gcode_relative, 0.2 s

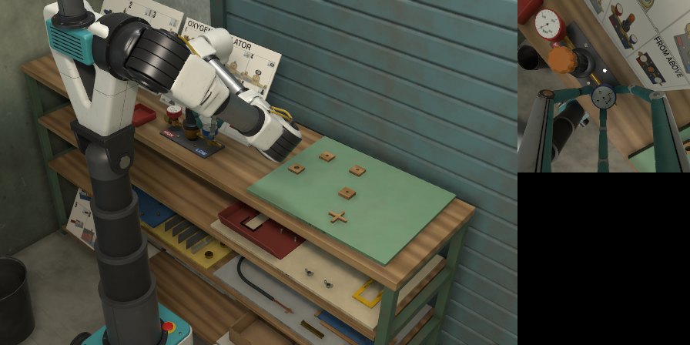R 422 54 930, 1 13 -99, 34 -93 -12, 46, tips 0 -30 199, 25 15 199, -26 14 199. Base. Camera -761 -1120 1971, 62 52 -59, 64 -77 1

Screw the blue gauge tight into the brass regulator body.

G91 G1 X0.0 Y0.0 Z0.0 A-0.1 B-2.0 C13.4 S48.7
M100 (thumb) 0.0 -2.7 0.3
M100 (index) 0.5 1.3 0.1
M100 (middle) -0.7 1.2 0.5
